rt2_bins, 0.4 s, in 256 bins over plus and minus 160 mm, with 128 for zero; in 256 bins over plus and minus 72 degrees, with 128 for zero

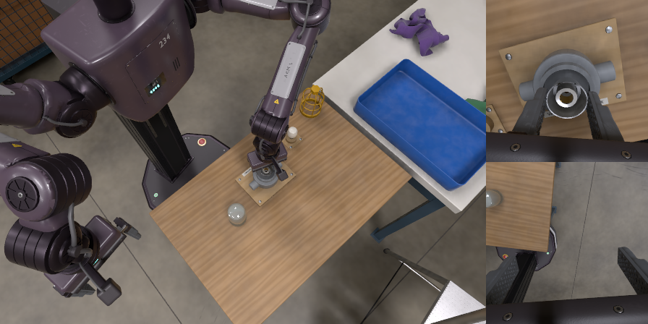R 383 -393 470, 0 0 -100, 0 -100 0, 110. L 428 50 90, 0 0 -100, -53 -85 0, 43. Base. Camera 637 -293 1095, -26 29 -92, 80 60 -4

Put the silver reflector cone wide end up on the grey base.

0 128 128 128 128 128 128 0 128 128 121 128 128 128 167 128 128 128
